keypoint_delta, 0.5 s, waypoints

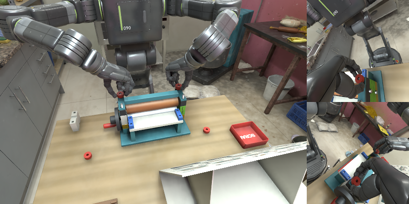R -124 370 490, -1 100 0, 87 1 49, 23, tips 17 28 124, 23 66 125, 6 67 125, -10 41 58, -22 40 53. L 93 370 536, -1 100 0, 63 0 -78, 21, tips 15 -30 124, 23 -66 124, 6 -66 124, -10 -40 61, -21 -40 55. Base. Camera 1429, -1 64 76, 100 1 0

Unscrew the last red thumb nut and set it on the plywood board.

R498499501494501514513500487t499499500i500500500m500500500r500499504l501500503 L498499499488500498516500503t500499500i501501501m500501500r500500500l500500500 B500500500
